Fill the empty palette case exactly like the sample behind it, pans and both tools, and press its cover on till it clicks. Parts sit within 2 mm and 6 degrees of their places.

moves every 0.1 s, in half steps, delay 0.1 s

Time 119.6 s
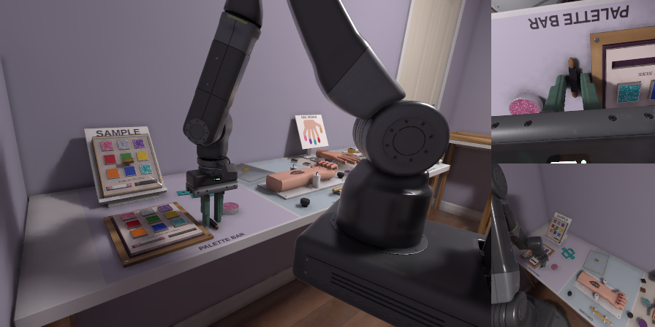C516 R484578394500600500418500443020e500430375

R500500500500500500487
hold
R503498501
R503498501
hold
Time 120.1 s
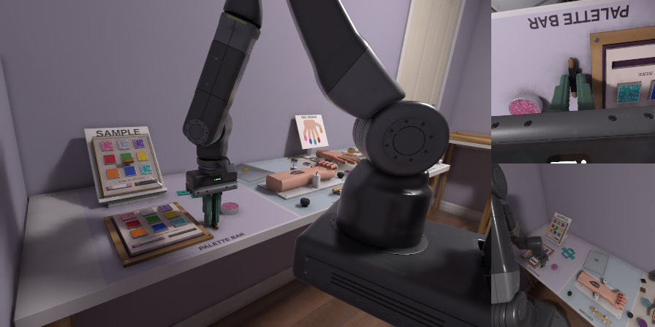C516 R484578394500600500418500443008e500430375

hold
R502498499
R502488499500502500500
R502480499500508500500
R502478499501518502500
R501480497500530500500
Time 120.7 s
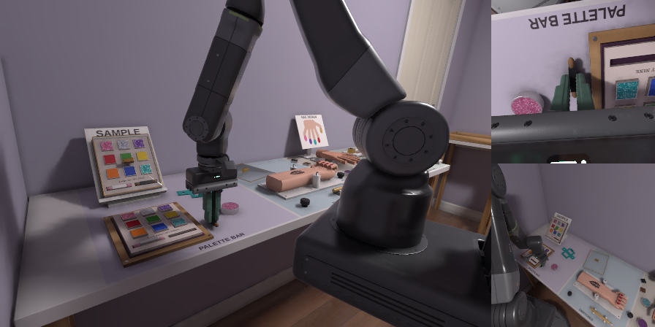C516 R484575394500600500416500446008e503428374

R497480495500536500500
R493482493500536500500
R494484490500536500500
R493486488500538500500
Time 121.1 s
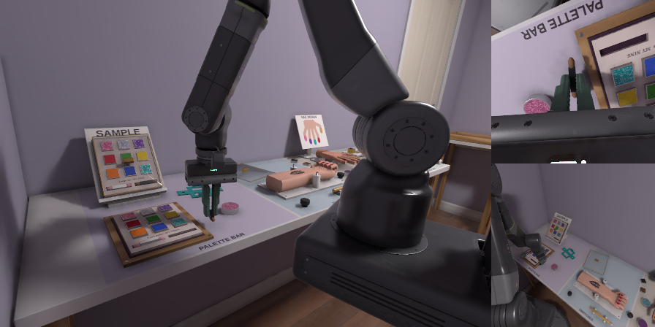C516 R483571393500600500405500470008e507425372

R490488487500538500500
R489490486500538500500
R489492486500538500500
R489494486500538500500
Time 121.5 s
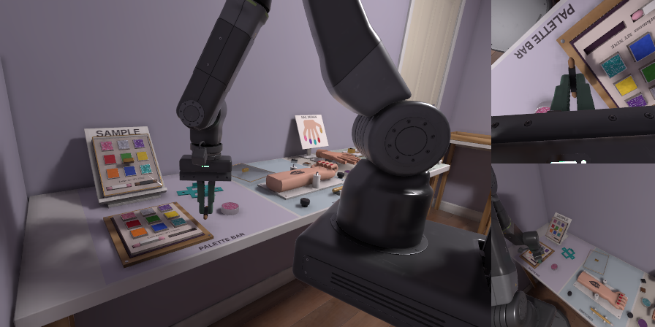C516 R480569390500600500400500499008e508424370

R489496486500538500500
R488496484500538500500
R488498484500538500500
R489500486498536501500
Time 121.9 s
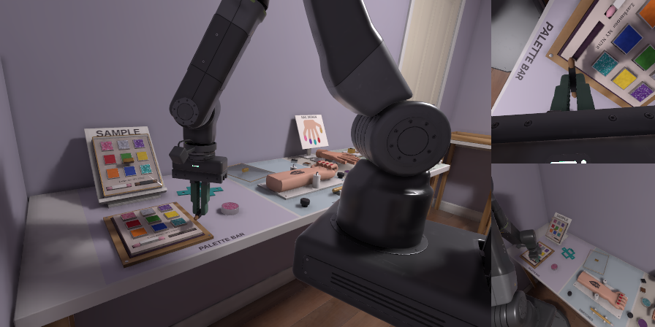C516 R477568386500600500404500528008e508424367

R489500486498536501500
R489500486500538500500
R488502484500538500500
R488502484500538500500
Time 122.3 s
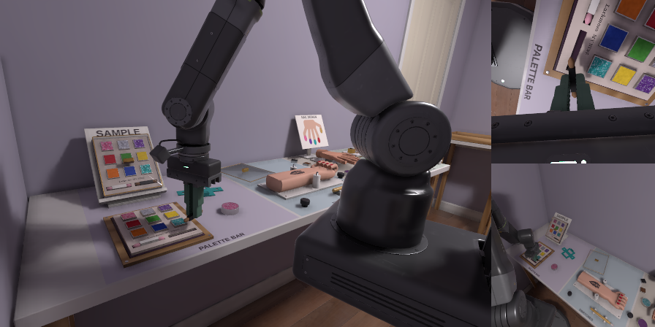C516 R475569383500600500415500553008e506425365

R489504486500538500500
R490504487500536500500
R493504488500530500500
R494506490501524502500
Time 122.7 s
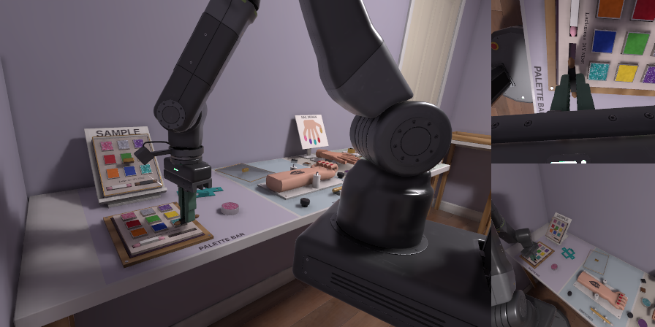C516 R472570380500600500433500575008e505426363

R495510491501514502500
R496514493
R498510497
R500504500498500501500
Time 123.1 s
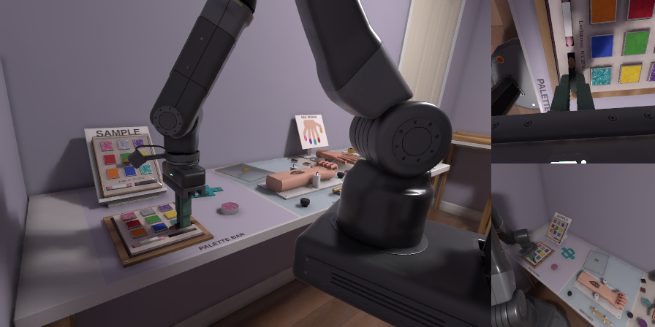C516 R471572378500600501440500580008e502428362

hold
R503498501500500500500
hold
hold
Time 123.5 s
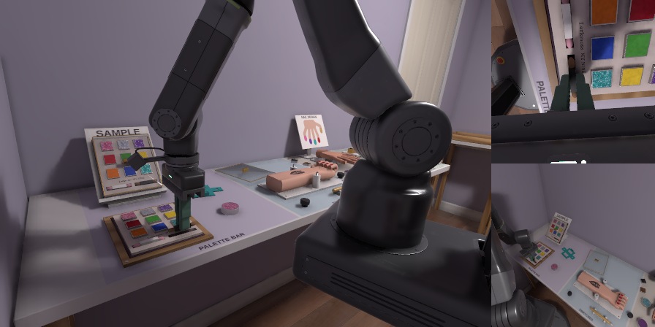C516 R470572378500600500440500580008e502428362

R501504502
R501510502
R503510501
R503510501
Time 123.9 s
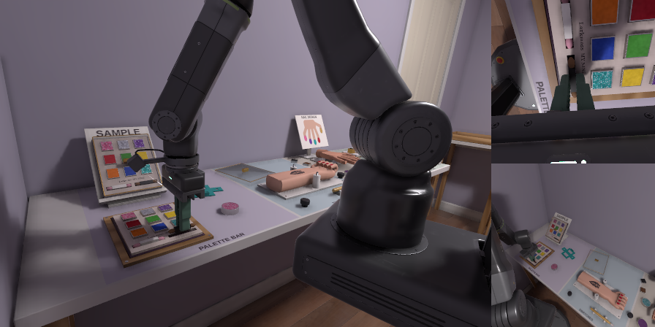C516 R470574378500600500440500580008e500429362

R503508501500502500500
R502506499
R502502499
hold
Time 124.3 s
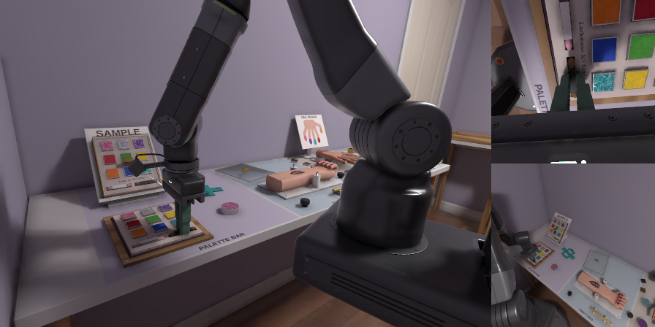C516 R471576378500600500441500581008e499430362

hold
R501500502500500500507
hold
R503498501
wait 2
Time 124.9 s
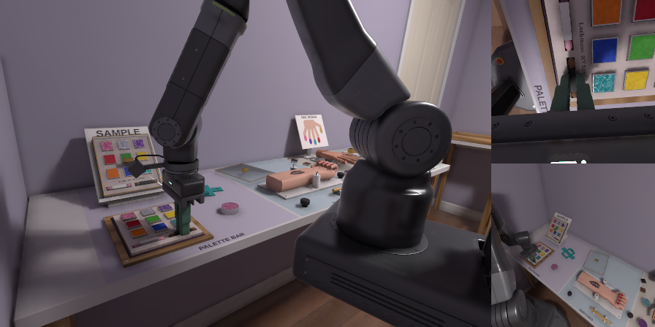C516 R471576378500600500441500581014e499430362

hold
R501490502
R501476502
R507462519500498500511
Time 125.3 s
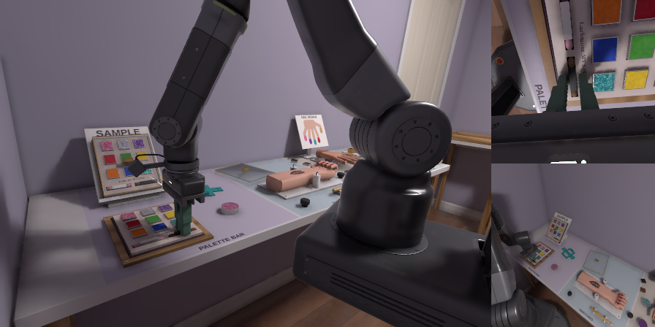C516 R470574378500600500441500581015e501429363

R517452546500496500500
R523452572500494500500
R528462588500494500500
R529474597500494500500
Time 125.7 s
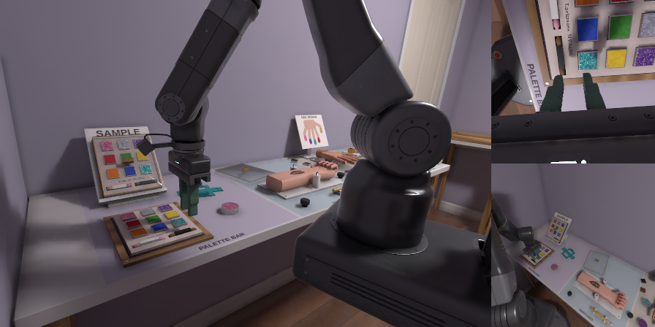C516 R474565390500600500438500579026e510423371

R530480599500494500500
R531484600
R532488602502496499500
R532492602502494499500
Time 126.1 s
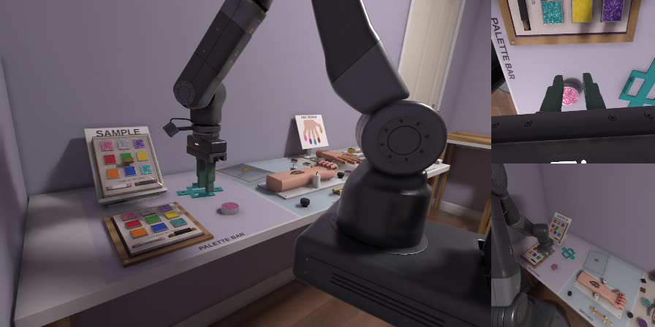C516 R480561412500600499436500576026e515422384

R531494601503494501500
R530496602501494502500
R530496602500494500500
R531498601502494499500
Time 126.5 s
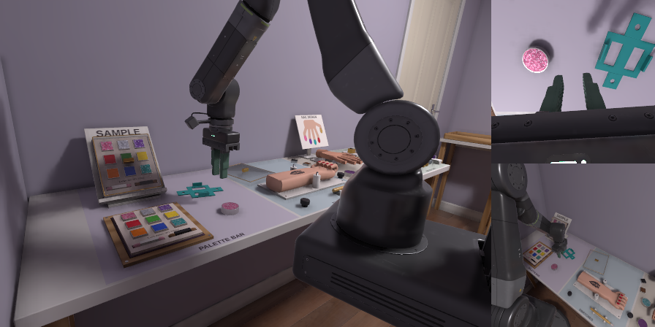C516 R486560434499600499432500573026e518424396

R531500600502494499500
R531502601502494499500
R531504601502494499500
R530504599502494499500
